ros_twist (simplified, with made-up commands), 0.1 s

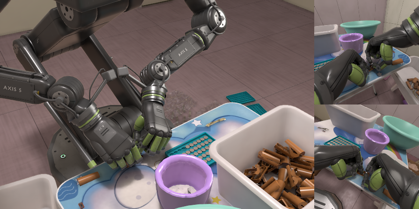R 350 -215 19, 1 36 -93, 100 -2 0, 1, tips 18 34 106, 19 56 108, 7 44 67, -10 41 61, -21 41 55. L 349 -196 15, 1 -62 -79, -94 26 -21, 0, tips 21 -44 81, 17 -47 124, 6 -44 75, -10 -40 66, -22 -39 60. Camera 827 -602 624, -57 57 -59, 71 71 0

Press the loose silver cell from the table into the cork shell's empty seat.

right_twist: {linear: {x: 0.004, y: 0.019, z: -0.011}, angular: {x: 0.00, y: 0.00, z: 0.00}}
right_gripper: {position: 0.000}
right_thumb: {thumb_x: 0.000, thumb_y: 0.000, thumb_z: 0.000}
right_index: {index_x: 0.000, index_y: 0.000, index_z: 0.000}
right_middle: {middle_x: 0.000, middle_y: 0.000, middle_z: 0.000}
right_ring: {ring_x: 0.000, ring_y: 0.000, ring_z: 0.000}
right_little: {little_x: 0.000, little_y: 0.000, little_z: 0.000}
left_twist: {linear: {x: 0.000, y: 0.000, z: 0.000}, angular: {x: 0.00, y: 0.00, z: 0.00}}
left_gripper: {position: 0.000}
left_thumb: {thumb_x: 0.000, thumb_y: 0.000, thumb_z: 0.000}
left_index: {index_x: 0.000, index_y: 0.000, index_z: 0.000}
left_middle: {middle_x: 0.000, middle_y: 0.000, middle_z: 0.000}
left_ring: {ring_x: 0.000, ring_y: 0.000, ring_z: 0.000}
left_little: {little_x: 0.000, little_y: 0.000, little_z: 0.000}
